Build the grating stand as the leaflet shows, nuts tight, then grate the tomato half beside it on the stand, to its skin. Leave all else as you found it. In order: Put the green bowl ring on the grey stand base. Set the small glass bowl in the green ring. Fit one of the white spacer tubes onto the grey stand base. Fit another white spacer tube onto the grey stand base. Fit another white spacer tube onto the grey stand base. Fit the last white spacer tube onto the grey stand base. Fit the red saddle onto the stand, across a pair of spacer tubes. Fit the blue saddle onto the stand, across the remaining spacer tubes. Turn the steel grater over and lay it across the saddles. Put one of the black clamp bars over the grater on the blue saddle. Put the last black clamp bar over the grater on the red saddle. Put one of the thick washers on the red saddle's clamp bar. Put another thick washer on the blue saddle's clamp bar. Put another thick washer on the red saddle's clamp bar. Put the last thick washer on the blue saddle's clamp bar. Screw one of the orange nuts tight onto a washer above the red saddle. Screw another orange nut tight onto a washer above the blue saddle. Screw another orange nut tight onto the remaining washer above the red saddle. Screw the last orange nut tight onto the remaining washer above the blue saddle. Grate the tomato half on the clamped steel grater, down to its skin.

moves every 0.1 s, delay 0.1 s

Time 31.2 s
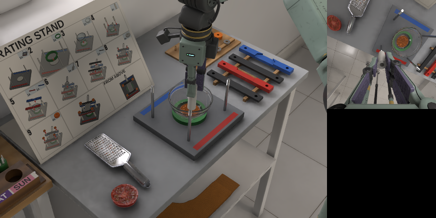C543 R518668450500600500529500596017e577627515

R500505500
R500506500
R500506500
R500500500
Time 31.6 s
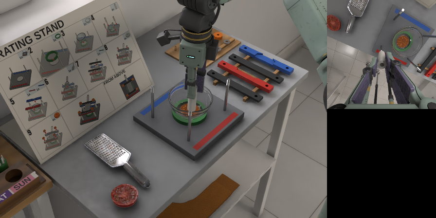C543 R518669450500600500529500596017e577627515

hold
hold
hold
hold
hold
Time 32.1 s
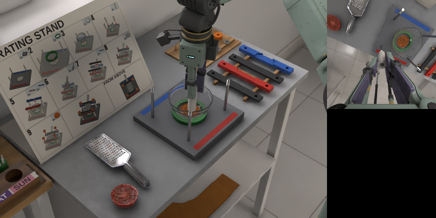C543 R518669450500600500529500596017e577627515

R500498500
R500496500
R500496500
hold
hold
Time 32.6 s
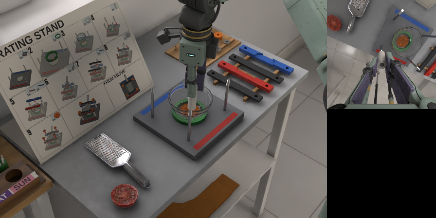C543 R518667450500600500529500596017e577627515

hold
R500501500
R500503501
R500505501
R500506500
R500506500
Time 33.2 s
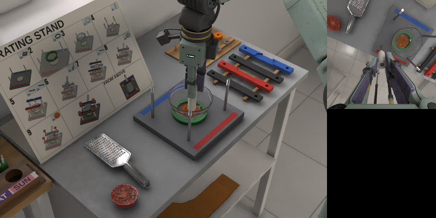C543 R518669451500600500529500596017e577627515

R500500500
hold
hold
hold
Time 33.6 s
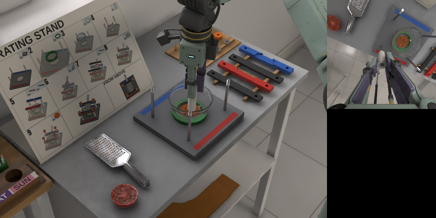C543 R518669451500600500529500596017e578627515

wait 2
R500498500
R500496500
R500496500
hold
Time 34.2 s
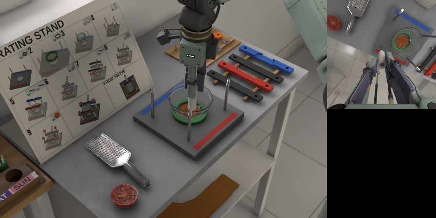C543 R518668451500600500529500596017e578627515

hold
hold
R500501499
R499503499
R499505499
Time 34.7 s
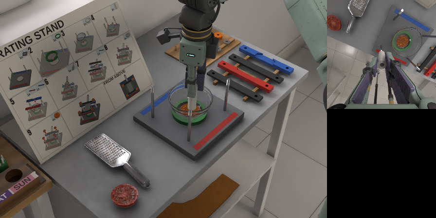C543 R518668450500600500529500596017e577627515

R500505500
R500505500
R500500500
hold
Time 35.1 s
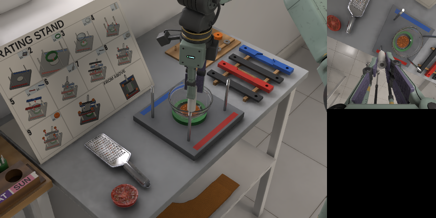C543 R518669450500600500529500596017e577627515

hold
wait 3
R500498500
R500496500
R500496500
